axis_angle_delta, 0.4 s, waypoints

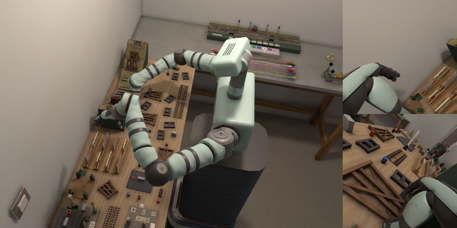R 489 -125 12, -10 0 -99, 0 100 0, 31, tips 13 9 105, 11 69 105, 5 37 56. L 522 204 326, 0 0 -100, -100 0 0, 81, tips 13 10 103, 18 -89 104, 3 -90 105. Base. Camera 188 978 1394, 6 -64 -76, -98 -18 7

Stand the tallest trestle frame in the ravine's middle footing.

right position: -0.5 -1.0 3.0; rotation: -0.21 -0.60 -0.77 1.0; gripper: 1.6; thumb: 0.1 2.8 -0.6; index: 0.4 -2.7 -0.6; middle: 0.0 0.0 -0.2
left position: 0.0 0.0 0.0
base: 0.0 0.0 0.0
